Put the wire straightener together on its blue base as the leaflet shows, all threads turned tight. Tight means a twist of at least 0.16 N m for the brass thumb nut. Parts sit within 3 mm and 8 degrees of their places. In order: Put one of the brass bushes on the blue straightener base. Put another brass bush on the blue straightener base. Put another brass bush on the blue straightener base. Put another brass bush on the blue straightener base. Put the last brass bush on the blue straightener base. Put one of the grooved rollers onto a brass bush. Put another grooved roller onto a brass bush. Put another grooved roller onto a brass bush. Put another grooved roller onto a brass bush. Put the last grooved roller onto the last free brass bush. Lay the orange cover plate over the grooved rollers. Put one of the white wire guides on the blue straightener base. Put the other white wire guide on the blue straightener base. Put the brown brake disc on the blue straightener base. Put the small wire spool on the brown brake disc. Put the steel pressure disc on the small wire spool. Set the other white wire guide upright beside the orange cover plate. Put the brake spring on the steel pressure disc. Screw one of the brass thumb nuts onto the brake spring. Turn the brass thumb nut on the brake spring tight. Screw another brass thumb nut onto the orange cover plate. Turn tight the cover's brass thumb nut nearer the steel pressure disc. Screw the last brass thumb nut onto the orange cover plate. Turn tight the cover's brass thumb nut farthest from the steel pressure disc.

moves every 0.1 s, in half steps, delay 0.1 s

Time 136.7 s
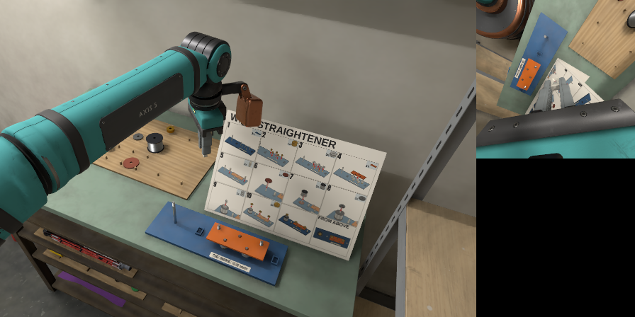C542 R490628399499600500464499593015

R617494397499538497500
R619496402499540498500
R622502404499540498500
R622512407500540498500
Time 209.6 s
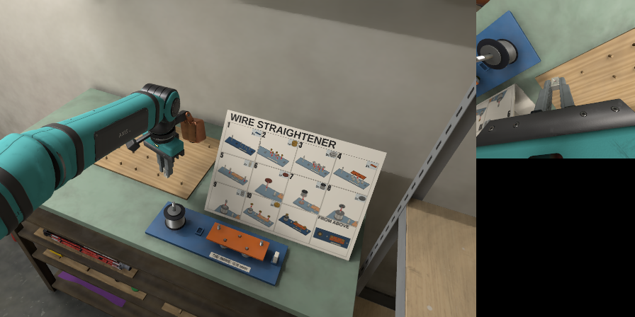C542 R460666419499600500424499565015

R585462378501610501500
R590488373504612505500
R590508372505612507500
R584536380507608511500
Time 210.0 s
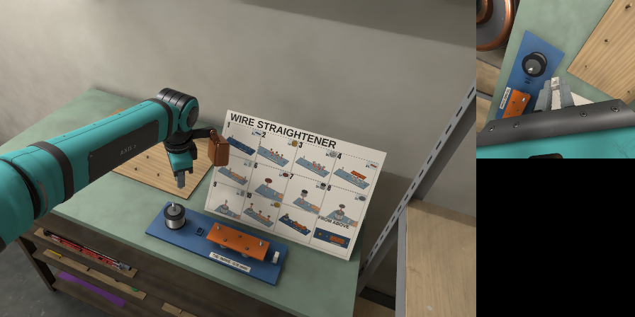C542 R473660401498600503472497596015

R574560393507598514500
R556578420507582515500
R539586444507564514500
R521574468506544511500
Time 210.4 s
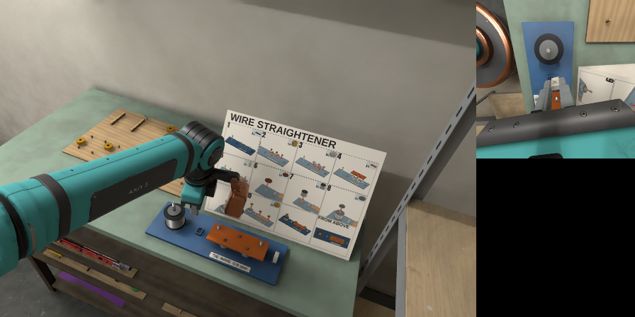C542 R484669386493599509523493597015

R510558481506528507500
R503534491
hold
hold
